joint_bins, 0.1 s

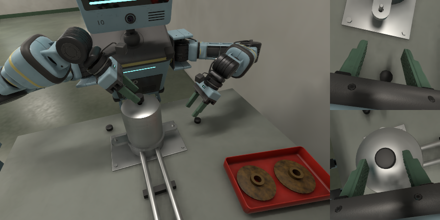R joints 141 38 -73 109 -63 76 -8, 450 -44 262, 4 57 -82, 100 -8 0, 54. L joints 125 65 -79 124 -66 68 -32, 431 174 116, 1 -58 -82, -100 -1 0, 54. Torso joints 291. Base. Camera 908 -59 571, -73 18 -65, 28 96 -5

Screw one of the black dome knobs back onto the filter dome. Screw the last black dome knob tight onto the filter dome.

126 134 132 130 134 133 117 126 128 139 118 131 129 124 116 126 129 128 128 128
